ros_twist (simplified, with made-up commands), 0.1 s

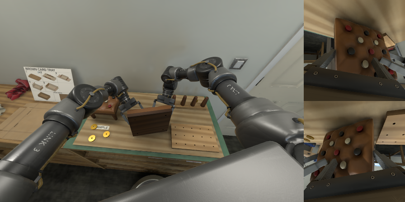R 489 -186 165, -59 48 -64, -39 -87 -30, 110. L 507 -27 165, -67 -36 -64, 21 -93 30, 110. Base. Head -16 49. Camera 128 -21 745, 63 -18 -75, -27 -96 0

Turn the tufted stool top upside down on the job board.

right_twist: {linear: {x: 0.002, y: 0.007, z: -0.017}, angular: {x: 0.00, y: 0.04, z: -0.07}}
right_gripper: {position: 0.110}
left_twist: {linear: {x: -0.001, y: -0.004, z: -0.011}, angular: {x: 0.00, y: 0.00, z: 0.00}}
left_gripper: {position: 0.110}
cmd_vel: {linear: {x: 0.000, y: 0.000}, angular: {z: 0.00}}
head: {pan: 0.00, tilt: 0.00}
